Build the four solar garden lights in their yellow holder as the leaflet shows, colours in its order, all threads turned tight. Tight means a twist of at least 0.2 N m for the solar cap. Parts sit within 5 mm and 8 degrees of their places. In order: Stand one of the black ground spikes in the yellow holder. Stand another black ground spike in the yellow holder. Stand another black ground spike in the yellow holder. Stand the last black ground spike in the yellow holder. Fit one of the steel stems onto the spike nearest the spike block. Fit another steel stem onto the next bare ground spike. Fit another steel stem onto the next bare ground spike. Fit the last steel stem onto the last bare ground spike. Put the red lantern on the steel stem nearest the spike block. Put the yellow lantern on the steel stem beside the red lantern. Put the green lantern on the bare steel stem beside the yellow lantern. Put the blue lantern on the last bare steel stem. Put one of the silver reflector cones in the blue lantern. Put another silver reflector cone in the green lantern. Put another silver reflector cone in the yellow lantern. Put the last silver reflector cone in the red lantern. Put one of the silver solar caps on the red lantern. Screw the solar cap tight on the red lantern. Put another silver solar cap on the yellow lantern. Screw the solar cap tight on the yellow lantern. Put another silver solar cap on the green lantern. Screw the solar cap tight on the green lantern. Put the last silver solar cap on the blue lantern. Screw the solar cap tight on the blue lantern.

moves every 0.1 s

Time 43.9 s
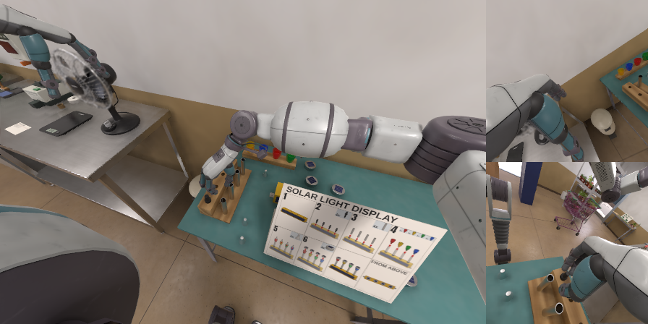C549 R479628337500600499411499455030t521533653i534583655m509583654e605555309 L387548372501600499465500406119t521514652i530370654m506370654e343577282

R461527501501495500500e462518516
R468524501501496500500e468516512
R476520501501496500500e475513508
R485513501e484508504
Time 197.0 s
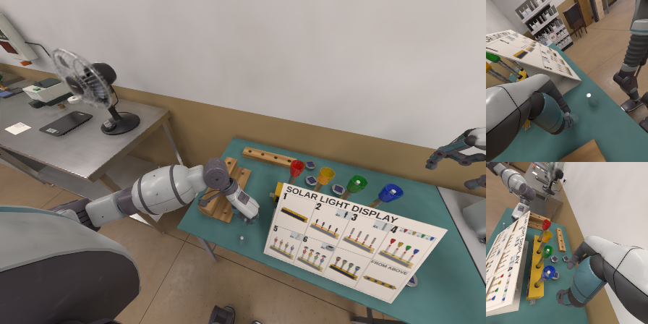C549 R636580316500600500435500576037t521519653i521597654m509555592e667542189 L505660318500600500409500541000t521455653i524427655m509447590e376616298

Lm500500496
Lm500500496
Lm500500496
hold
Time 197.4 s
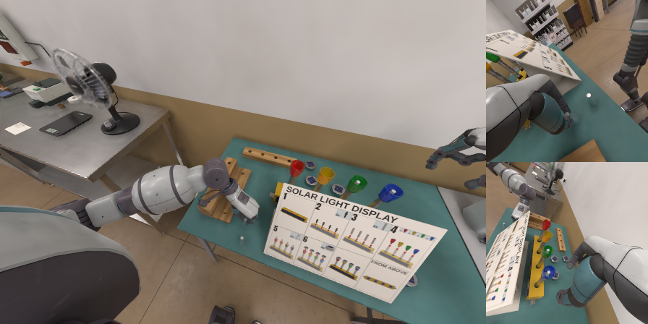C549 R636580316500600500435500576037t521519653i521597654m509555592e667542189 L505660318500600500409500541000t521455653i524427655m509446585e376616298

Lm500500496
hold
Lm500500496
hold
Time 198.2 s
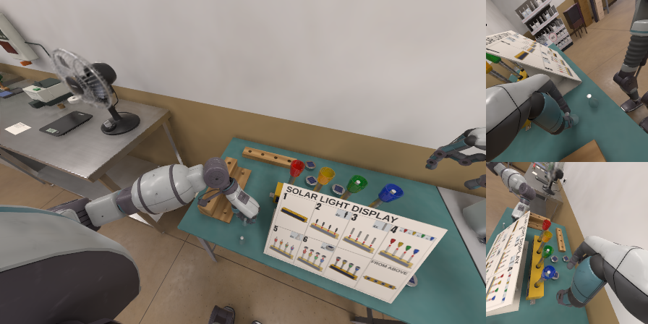C549 R636580316500600500435500576037t521519653i521597654m509555592e667542189 L505659318501600500409500541000t521455653i524427655m509445579e376616298

L500474500
L502460501
L503451501500499500500
L505446501
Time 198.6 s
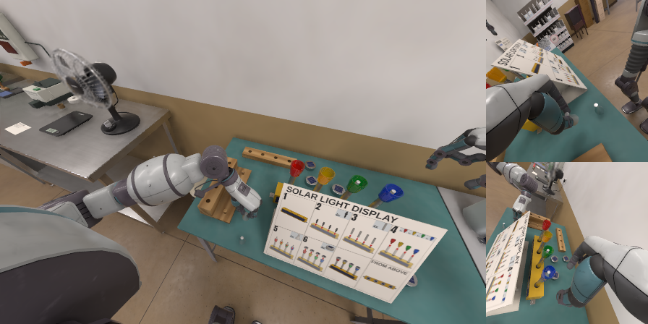C549 R636580316500600500435500576037t521519653i521597654m509555592e667542189 L506643319501600501408500540000t521455653i524427655m509445579e377612304

L507447501499499500500
L509447503
L512448504499499500500
L515448504e530495530
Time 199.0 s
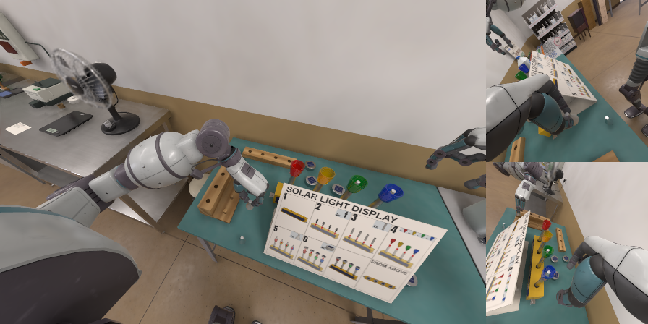C549 R636580316500600500435500576037t521519653i521597654m509555592e667542189 L509620320501600500408501539000t521455653i524427655m509445579e384608315

L518450505499499501500
L523452506
L528455508500499500500
L533459509
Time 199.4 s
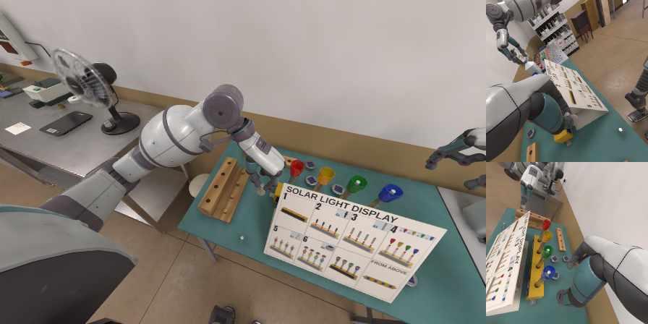C549 R636580316500600500435500576037t521519653i521597654m509555592e667542189 L519600322500600500407500538000t521455653i524427655m509445579e401605330

L537464511500499500500
L542470512500499500500
L546477513500498500500
L549485514
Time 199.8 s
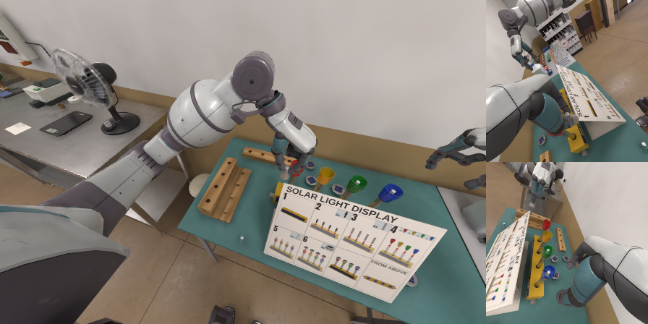C549 R636580316500600500435500576037t521519653i521597654m509555592e667542189 L536586327499600500407499536000t521455653i524427655m509445579e423599342

L551493514500499499500
L551501515
L550508515501499499500
L547513514
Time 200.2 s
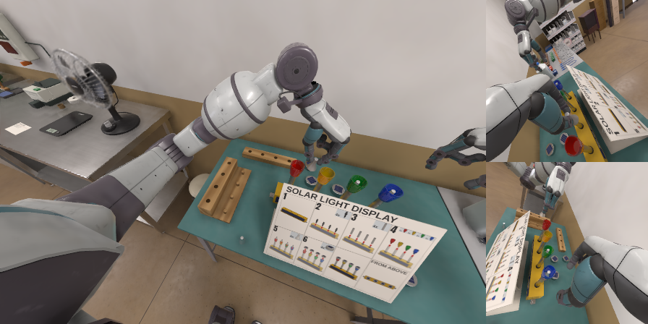C549 R636580316500600500435500576037t521519653i521597654m509555592e667542189 L558586333499600499406499535000t521455653i524427655m509445579e444597347

L542517512501499499500
L532519509
L522519507501499499500
L512516504
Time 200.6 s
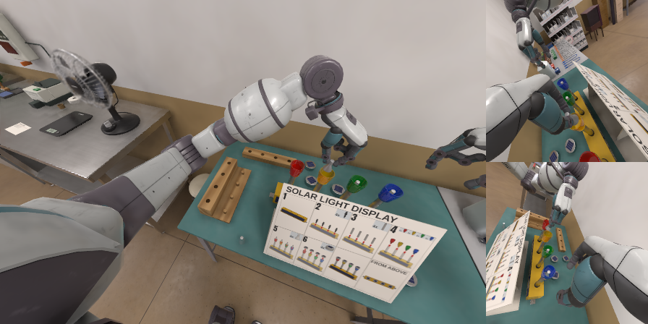C549 R636580316500600500435500576037t521519653i521597654m509555592e667542189 L573593337499600500406499534000t521455653i524427655m509445579e454598346

L504511502
L500506500
hold
L500501500500500499500
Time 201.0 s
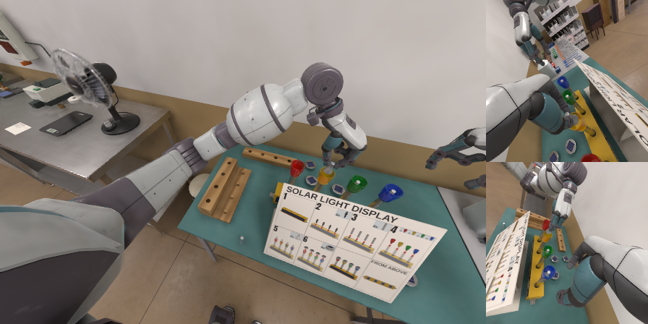C549 R636580316500600500435500576037t521519653i521597654m509555592e667542189 L574596338499600500406499534000t521455653i524427655m509445579e454599346

hold
hold
L502504501
L504509501
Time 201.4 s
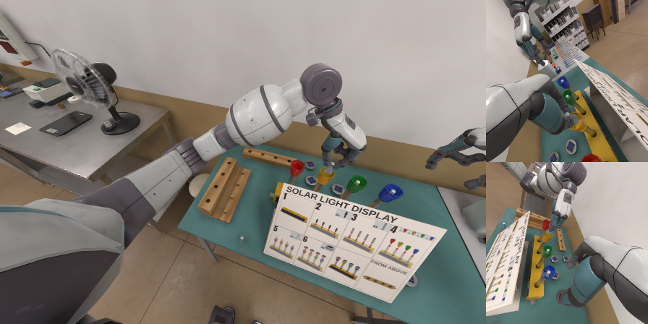C549 R636580316500600500435500576037t521519653i521597654m509555592e667542189 L575596338500600500406500534000t521455653i524427655m509445579e454600345

L503516501
L501521501t501495499i501506499m500499499
L500516501t500498500i500502500m500499500
L499507500t500501500i500500499m500501500
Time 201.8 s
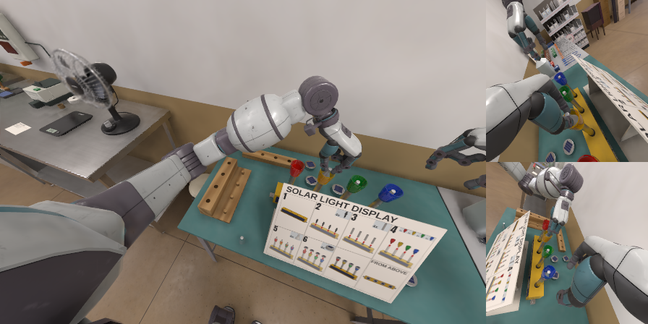C549 R636580316500600500435500576037t521519653i521597654m509555592e667542189 L575604338500600500406500534000t521455653i524427655m509444579e453603343

L500502500i500499500m500501501
hold
L500500500t500501500i500499500
Lt500503500i499497500
